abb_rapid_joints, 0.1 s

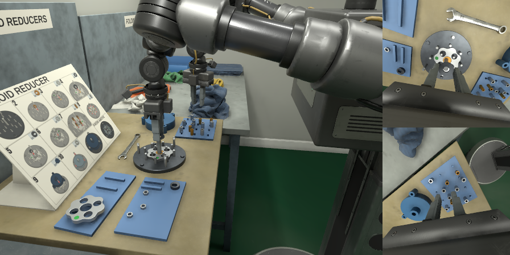R joints 117 32 -125 121 -62 10 104, 460 -240 958, 0 0 -100, -94 34 0, 25. L joints 105 -1 -112 83 -70 17 -4, 539 21 939, 0 0 -100, 5 -100 0, 35. Torso joints 721. Base. Camera 300 713 1306, 17 -89 -43, -98 -19 0
T_ROB_R: MoveAbsJ [117.2,31.7,-124.6,120.6,-62.0,10.3,104.0], vmax, fine, tool0;
T_ROB_R: g_MoveTo 25.1;
T_ROB_L: MoveAbsJ [104.6,-0.5,-112.3,82.9,-69.7,17.2,-3.6], vmax, fine, tool0;
T_ROB_L: g_MoveTo 35.3;
Set_torso [721.1];
Set_base [0.0,0.0,0.0];

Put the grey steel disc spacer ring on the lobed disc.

T_ROB_L: MoveAbsJ [104.4,-0.6,-112.4,82.8,-69.6,17.0,-3.6], vmax, fine, tool0;
T_ROB_L: g_MoveTo 23.8;
